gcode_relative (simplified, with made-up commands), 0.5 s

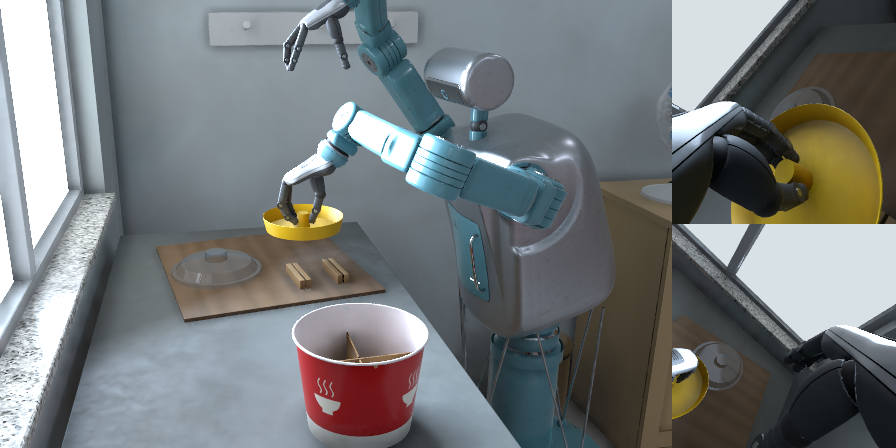R 507 -45 429, 0 0 -100, 100 0 0, 96, tips 15 -12 123, 21 106 124, 4 106 125. L 564 79 135, 0 -1 -100, -98 19 -1, 19, tips 15 -28 124, 24 -62 125, 7 -62 125. Base. Camera 774 1476 574, -19 -93 -31, -98 20 0

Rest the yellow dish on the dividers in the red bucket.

T2 G91 G1 X0.9 Y120.8 Z19.6 A-0.1 B0.0 C8.4 S4.5
